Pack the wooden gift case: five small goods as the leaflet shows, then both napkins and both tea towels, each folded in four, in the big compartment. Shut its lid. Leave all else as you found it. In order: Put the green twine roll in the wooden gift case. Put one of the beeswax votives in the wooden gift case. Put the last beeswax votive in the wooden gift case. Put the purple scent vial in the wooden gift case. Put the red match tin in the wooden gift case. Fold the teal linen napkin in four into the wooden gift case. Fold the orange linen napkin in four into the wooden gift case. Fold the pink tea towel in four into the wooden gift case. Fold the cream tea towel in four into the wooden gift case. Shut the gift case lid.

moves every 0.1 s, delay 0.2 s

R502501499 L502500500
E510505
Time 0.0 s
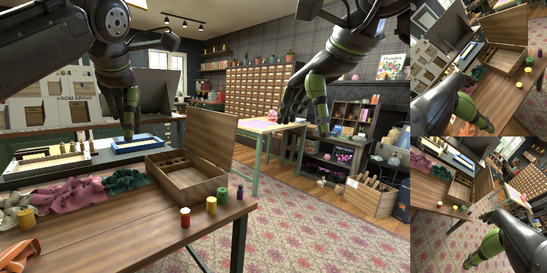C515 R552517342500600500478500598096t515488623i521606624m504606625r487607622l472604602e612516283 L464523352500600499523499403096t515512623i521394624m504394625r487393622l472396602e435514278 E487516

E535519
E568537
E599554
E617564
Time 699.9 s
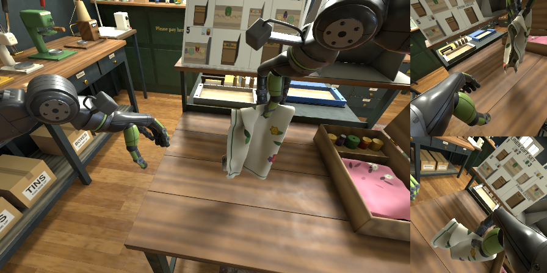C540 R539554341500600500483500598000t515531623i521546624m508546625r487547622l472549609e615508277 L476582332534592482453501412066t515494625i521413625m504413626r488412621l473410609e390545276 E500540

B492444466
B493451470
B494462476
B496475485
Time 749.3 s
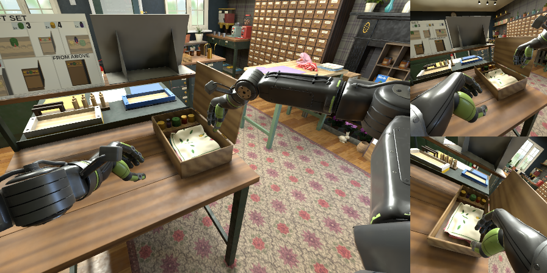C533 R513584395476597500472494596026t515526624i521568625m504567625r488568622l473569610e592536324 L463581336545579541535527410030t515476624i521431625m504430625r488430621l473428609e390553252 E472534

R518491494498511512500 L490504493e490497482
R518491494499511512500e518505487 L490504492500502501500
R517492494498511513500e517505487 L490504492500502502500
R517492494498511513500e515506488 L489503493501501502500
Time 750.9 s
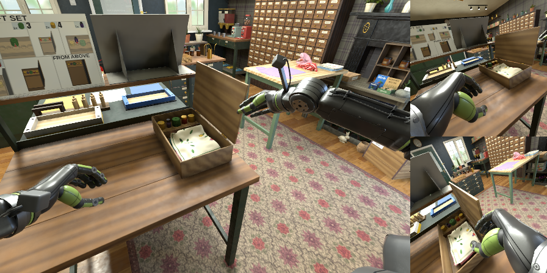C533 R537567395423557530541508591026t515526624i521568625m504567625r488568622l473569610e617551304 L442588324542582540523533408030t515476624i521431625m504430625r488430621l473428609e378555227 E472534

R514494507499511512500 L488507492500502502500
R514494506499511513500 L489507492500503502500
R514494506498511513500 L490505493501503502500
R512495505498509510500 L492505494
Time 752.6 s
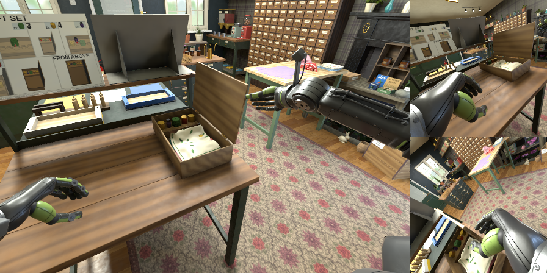C533 R545561407420533551560529575026t515526624i521568625m504567625r488568622l473569610e617552304 L432592318541583538516534407030t515476624i521431625m504430625r488430621l473428609e376554215 E472534

R494501515e488485512
R495500513
R497501509
R499501505
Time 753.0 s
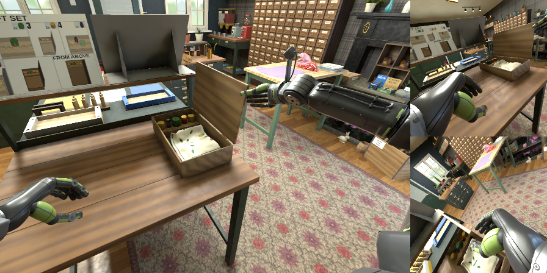C533 R542561414420532551560529575026t515526624i521568625m504567625r488568622l473569610e612547310 L433592318541583538516534407030t515476624i521431625m504430625r488430621l473428609e376554215 E472534

hold
hold
hold
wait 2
R503501500
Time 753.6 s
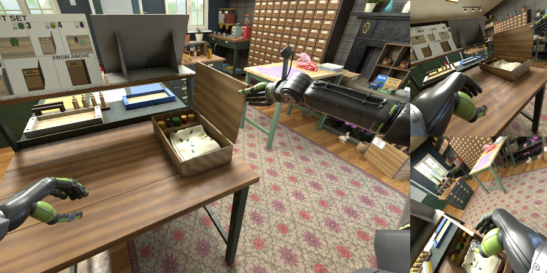C533 R540561416420532551560529575026t515526624i521568625m504567625r488568622l473569610e610546312 L433592318541583538516534407030t515476624i521431625m504430625r488430621l473428609e376554215 E472534

hold
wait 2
R501501499501500499500t500502500i500499500m500499500r500496500l500497500
R499500498t501512497i500495499m500497499
R497500497502500498500t500503500i500499500m500499500
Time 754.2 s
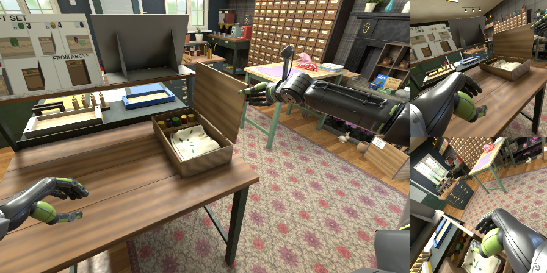C533 R541561416420533551560529575026t515526624i521568625m504567625r488568622l473569610e611546312 L433592318541583538516534407030t515476624i521431625m504430625r488430621l473428609e376554215 E472534

R496499497t501511497i500494499m500497499
R496500498502500498500t499495501i500501500m500501500
R497500498502500498500t500506498i500496499m500498499r500497500l500496500
R497500497502500498500t501513496i500492498m501496499
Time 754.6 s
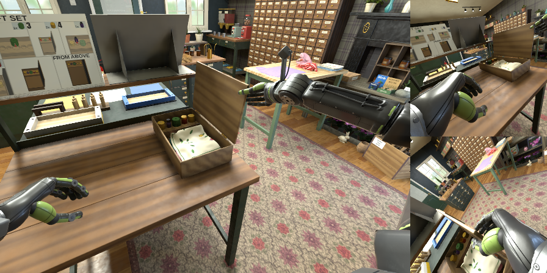C533 R539561415421533552560526575016t516534623i521564625m504565625r488564622l473567610e610546312 L433592318541583538516534407030t515476624i521431625m504430625r488430621l473428609e376554215 E472534

R497500497502500498500t502518493i500490497m501495498
R496500497502500498500t501510497i500493498m500497499r500498500l500498500
R496500497502500498500t500506499m500497500r500498500
R496500497502499498500t500504499i499495499m500498500r500497499
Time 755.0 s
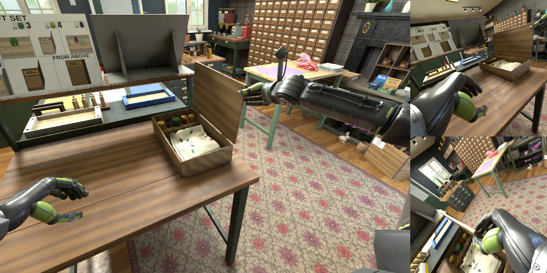C533 R538560414422535553561522576008t516539621i521562624m504562624r488562622l473563610e610546312 L433592318541583538516534407030t515476624i521431625m504430625r488430621l473428609e376554215 E472534

R497500498501499498500t500504499m500498500l500499500
R497501498501500498500t500502500i500497500r500499499l500498500
R496501497502500498500t500500501i500499500m500500501
R497501497502500498500t500499500r500501500
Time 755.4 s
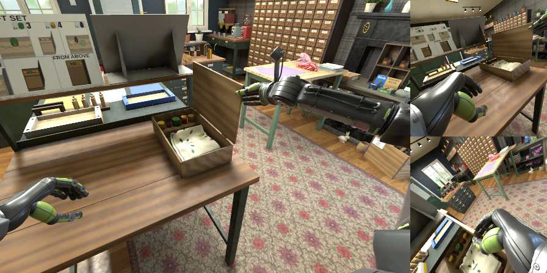C533 R535560413423536553562518577009t516538622i521561624m504562624r488560622l473561610e610545312 L433592318541583538516534407030t515476624i521431625m504430625r488430621l473428609e376554215 E472534

R499501499t500498500i500501500m500501501
Rt500499500i500499500m500499500l500499500
hold
Rt500499501
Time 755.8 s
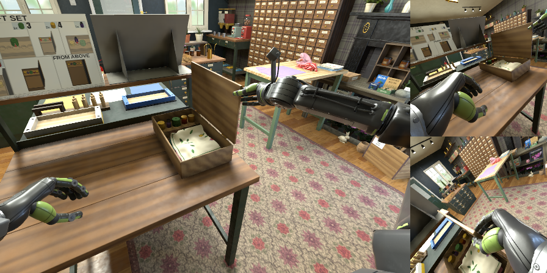C533 R534560412425537554562515577011t515536623i521562625m504562625r488560621l472560610e609545313 L433592318541583538516534407030t515476624i521431625m504430625r488430621l473428609e376554215 E472534

R501502499
R498502498501500499500t500499500i500501500
R494501496503500497500l500499500
R490501493505500495500t500497500i500502500m500502500r500503500l500503500
R487501492506500494500t500496500l500506500
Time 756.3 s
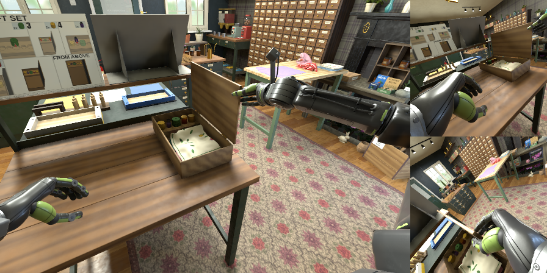C533 R533560412425537555563514577012t515534624i521561625m504561625r488561621l472559610e609545313 L433592318541583538516534407030t515476624i521431625m504430625r488430621l473428609e376554215 E472534

R485502491506500493500m500502500l500506500
R491502494504500495500l500504500
hold
hold
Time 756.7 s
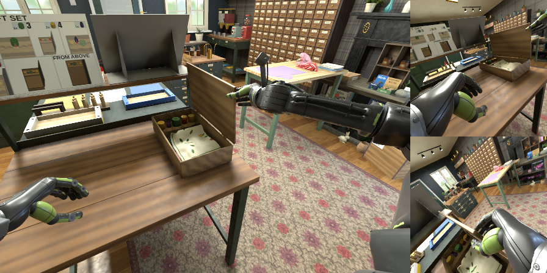C533 R528561409428539558563502577018t515531624i521563625m504563625r488563621l472564610e607545315 L433592318541583538516534407030t515476624i521431625m504430625r488430621l473428609e376554215 E472534

R499501498501500498500
R494501496503500496500
R488503493505499494500
R485504491506499493500
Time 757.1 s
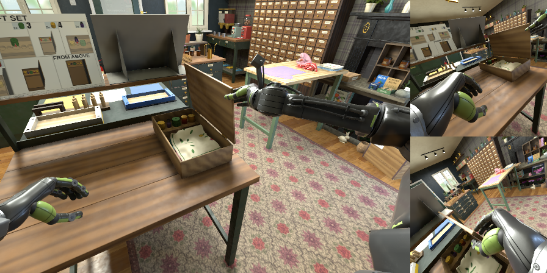C533 R527561408429540558563499577018t515530624i521563625m504564625r488563621l472565610e607545315 L433592318541583538516534407030t515476624i521431625m504430625r488430621l473428609e376554215 E472534

R482506490507499491500
R481507489508500491500
R481509489508499490500e484501513
R482509489508499490500e483501513
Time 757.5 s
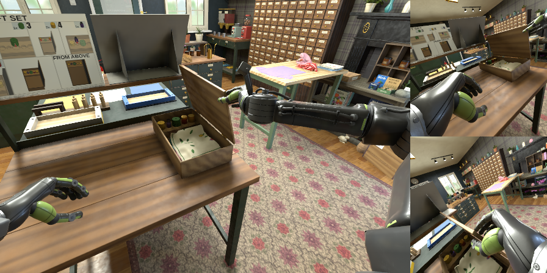C533 R520562404433543561561485578018t515530624i521563625m504564625r488563621l472565610e604544318 L433592318541583538516534407030t515476624i521431625m504430625r488430621l473428609e376554215 E472534

R482511490508499490500e482498513
R482512490509499490500e482500513
R483513490508499490500e482506513
R483513490508498490500e482505512
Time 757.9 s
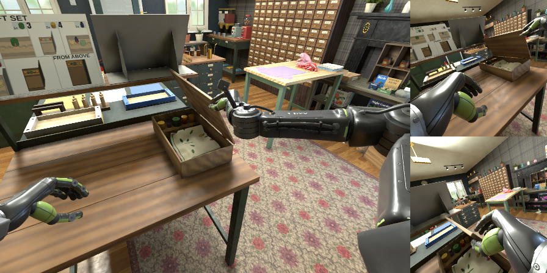C533 R512566400439545565557467576019t515530624i521563625m504564625r488563621l472565610e598545322 L433592318541583538516534407030t515476624i521431625m504430625r488430621l473428609e377554215 E472534

R483514490508498490500t500501500e480500512
R483514490508498490500t500501501
R483515490508498490500
R484516490507498490500t500502500
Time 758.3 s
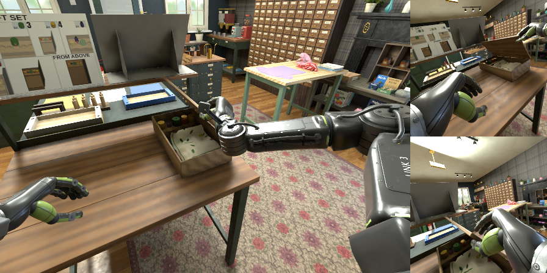C533 R504571396444545569548450572019t515529624i521563625m504564625r488563621l472565610e592547327 L433592318541583538516534407030t515476624i521431625m504430625r488430621l473428609e377554215 E472534

R484517491507498490500
R484517491508498490500t500503499e479510510
R485518491508498489500e479512509
R486519492507498489500t501502500e476507509
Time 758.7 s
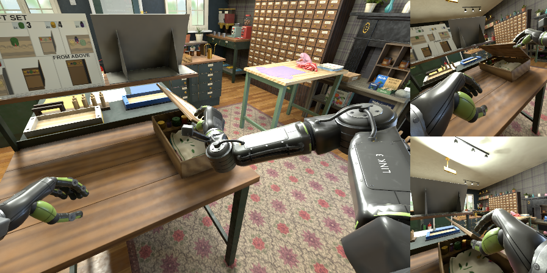C533 R496577392449546573538436567019t515530625i521563625m504564625r488563621l472565610e584549331 L433592318541583538516534407030t515476624i521431625m504430625r488430621l473428609e377554215 E472534

R487520492507498490500
R487520492507498490500
R489522493506498490500
R492517495505498492500t501502499
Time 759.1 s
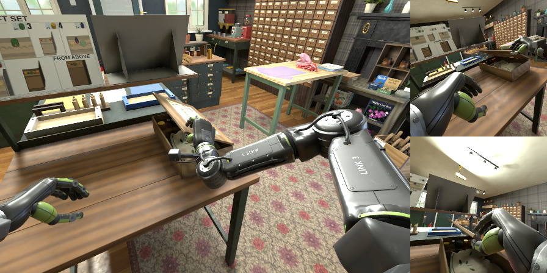C533 R489586388454545577524423559018t515530625i521563625m504564625r488563621l472565610e577554334 L433593318541583538516534408030t515476624i521431625m504430625r488430621l473428609e377555215 E472534

R494516495505498493500e487512503
R494515496504499493500e489514502
R495514497503499494500e490509502
R496509497503498496500e488503502
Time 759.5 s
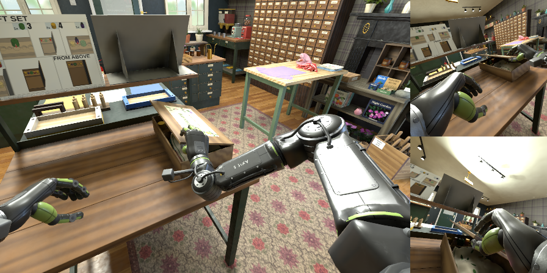C533 R485593386458544579512416553018t515530624i521563625m504564625r488563621l472565610e571558336 L433592318541583538516534407030t515476624i521431625m504430625r488430621l473428609e377554215 E472534

R499509498502499497500e491500502
Re494500501
hold
hold
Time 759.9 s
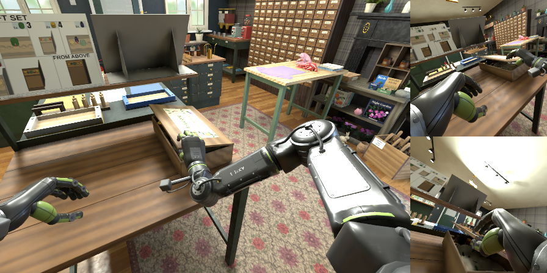C533 R483598385460544580505413550018t515530624i521563625m504564625r488563621l472565610e569561336 L433592318541583538516534407030t515476624i521431625m504430625r488430621l473428609e377554215 E472534

Rt500503499
R500502499500499499500
R500504499501498499500
R499505499502497499500t500502500
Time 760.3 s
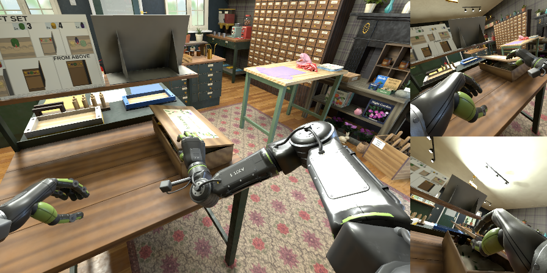C533 R483599385460544580505413550019t516530624i521563625m504564625r488563621l472565610e569562336 L433593318541583538516534407030t515476624i521431625m504430625r488430621l473428609e377555215 E472534

R499506499502497498500t500502500
R499506499502497498500
R500506499502497498500
R500506499501497498500e499504500
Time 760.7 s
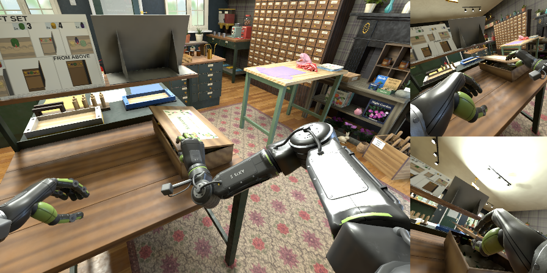C533 R482600385458543580501412548018t515530624i521563625m504564625r488563621l472565610e569563336 L433593318541583538516534407030t515476624i521431625m504430625r488430621l473428609e377555215 E472534

R499505499501497498500e499505500
R499505499502497498500e498505500
R500505498502497498500
R500506499502497498500t501502500
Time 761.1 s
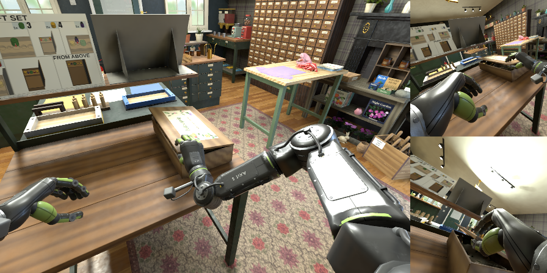C533 R481602384456543579496411546018t514530624i521563625m504564625r488563621l472565610e570564336 L433592318541583538516534407030t515476624i521431625m504430625r488430621l473428609e377554215 E472534

R500506499502497498500
R499506499501498498500
R500506499501499498500
R500506499501500498500
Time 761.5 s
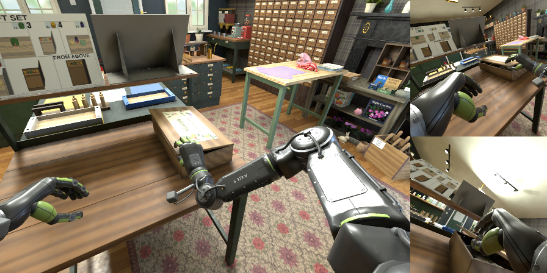C533 R481604384454542578491410543018t515530625i521563625m504564625r488563621l472565610e570565335 L433592318541583538516534407030t515476624i521431625m504430625r488430621l473428609e377554215 E472534

R500506499501500498500
R500506499501500498500
R501506499502500498500
R501506500501500498500t501502499e497505500
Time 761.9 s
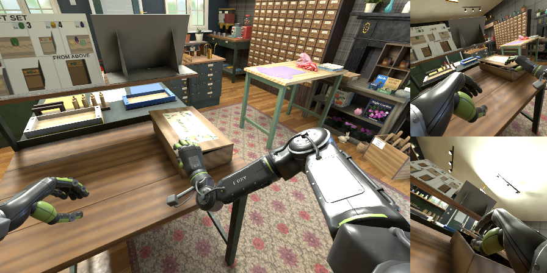C533 R480607383455542578488410542018t515530625i521563625m504564625r488563621l472565610e569566335 L433592318541583538516534407030t515476624i521431625m504430625r488430621l473428609e377554215 E472534

R501506500501500498500e500507499
R501505500501500498500e499507499
R501505500501500498500e497503500
R501506500501500498500t501500500e494501501
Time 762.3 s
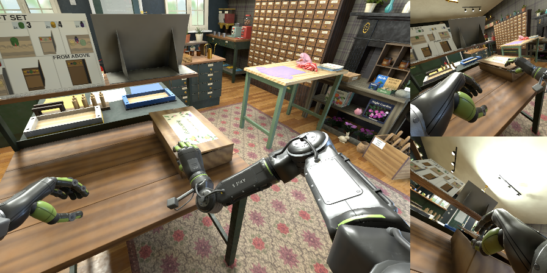C533 R480609383456542579485410540017t515531624i521563625m504564625r488563621l472565610e569569335 L433592318541583538516534407030t515476624i521431625m504430625r488430621l473428609e377554215 E472534

R501507500501500498500t500498500e494501501
R502508501t500497501e493502501
R501501500500500500500t500495501
R502500501t499493502
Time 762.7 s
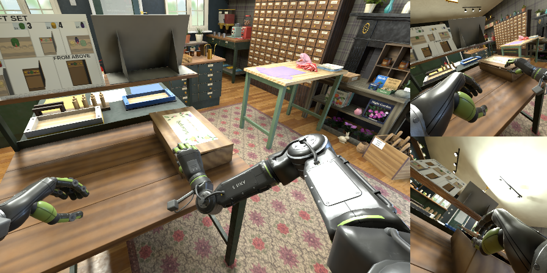C533 R480610383457542580482409538014t516535623i521563625m504564625r488563621l472565610e569570335 L433592318541583538516534407030t515476624i521431625m504430625r488430621l473428609e377554216 E472534

Rt499494501
Rt498497501
hold
Rt497500500
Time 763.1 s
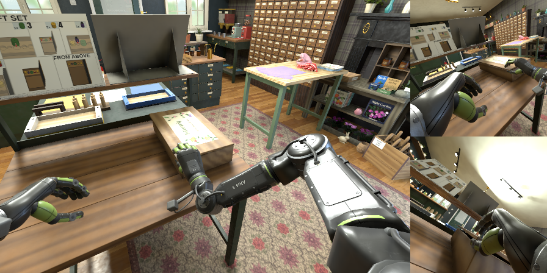C533 R480610383457542580482409538019t517530624i521563625m504564625r488563621l472565610e569570335 L433592318541583538516534407030t515476624i521431625m504430625r488430621l473428609e377554216 E472534

Rt496501500
hold
R501501500t496502499
Rt496502499
R501502500t496502499
R501503499t496502499
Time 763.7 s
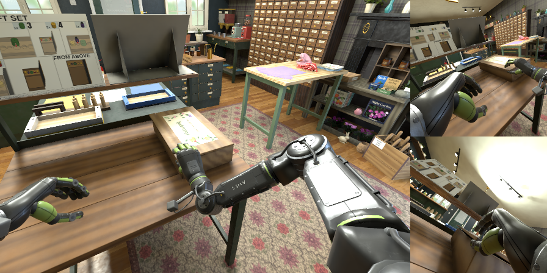C533 R479610383457542580482409538020t516528625i521563625m504564625r488563621l472565610e569570335 L433592318541583538516534407030t515476624i521431625m504430625r488430621l473428609e377554215 E472534

hold
R502503500t497502499
R502503500t497501500
R502503499t497501500
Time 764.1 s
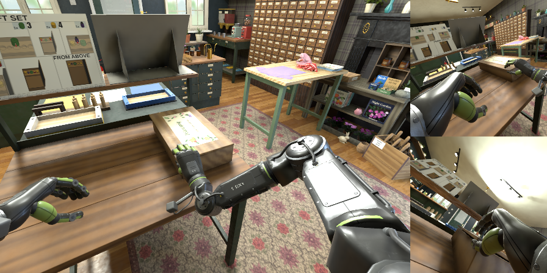C533 R479611383457542580482409538018t515530624i521563625m504564625r488563621l472565610e569571335 L433592318541583538516534407030t515476624i521431625m504430625r488430621l473428609e377554215 E472534

R502502499
R502503500
R502503500
R502503500t498500500
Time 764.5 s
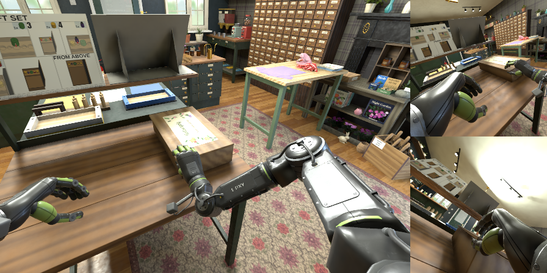C533 R479612383457542580482409538017t515531624i521563625m504564625r488563621l472565610e568571335 L433592318541583538516534407030t515476624i521431625m504430625r488430621l473428609e377554215 E472534

R502503500t498499500
hold
hold
R499502497t498495500i500503500m500502500r500503500l500503500 L502500498t500503500i500497500m500497500r500497500l500497500
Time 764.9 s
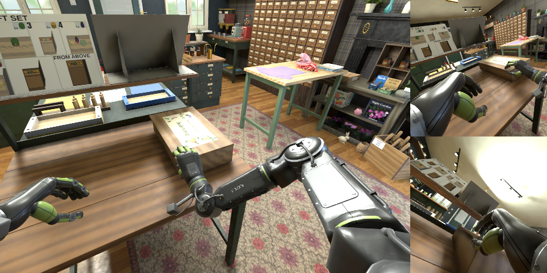C533 R479613383457542580482409538017t515532624i521563625m504564625r488563621l472565610e568572335 L433592318541583538516534407030t515476624i521431625m504430625r488430621l473428609e377554215 E472534

R496502494t498481500i500514500m500513500r500510500l500515500 L501500496t500515500i500485500m500485500r500485500l500485500
R493501490t499467499i500523501m500524500r500524500l498525499 L500499493t500526501i500474500m500476501r500474500l499476498
R492500487t501465500i500533501m500529501r500535500l498527496 L499498490t500527500i500471499m500471500r500475501l499475494
R497499484t502476499i500528499m500529500r500526502l500519494 L499498490t500518499m500478499r500481500l500484494
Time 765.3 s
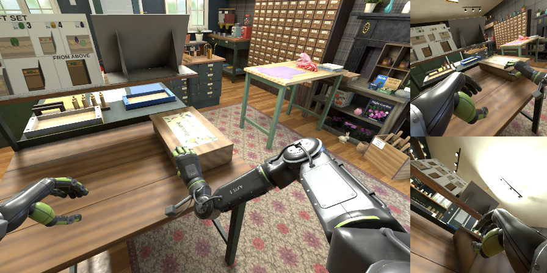C533 R478613381457542580482409538037t513520624i521572625m504572625r488570621l472575610e567572335 L433592317541583538516534407049t515485624i521421626m504421625r487420622l472417609e377554214 E472534

R503499483t502487498m500519499r500518499l502512495e498498501 L499499491t500512498i500492499l500492496
R508499484i500506498m500510499r500508499l501508496e500496501 L501499492i500496499r500493499l500496498
R509499484 L501499492m500498500
R509499484l500502499 L500499493
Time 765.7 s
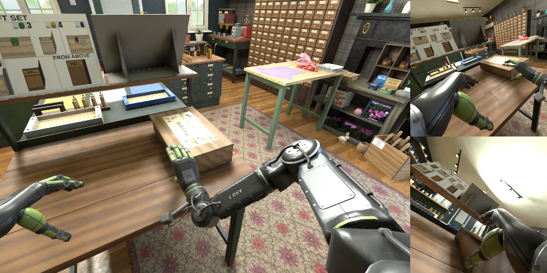C533 R477613374457542580482409538096t515489623i521604625m504605625r487604622l472601604e566573335 L431590313541583538516534407096t515510624i521396625m504395625r487397622l472397603e377554210 E472534

R509499484 L500499493
R508498484 L500498492
R509497484 L500499492
R510495486 L500499492
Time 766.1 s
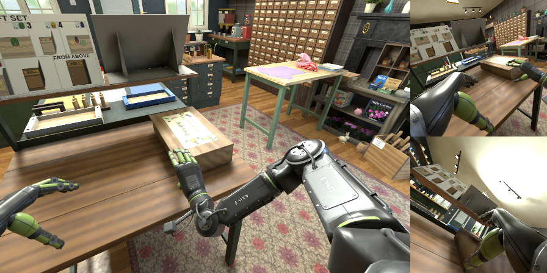C533 R480612367457542580482409538096t515488623i521604625m504606625r487607622l472604602e569573334 L430590310541583538516534407096t515512623i521394624m504393625r487393622l472396602e376553206 E472534

R511493489e503493501 L500499492
R511490492 L500499492
R511488493 L500499492
R512487494 L500499492
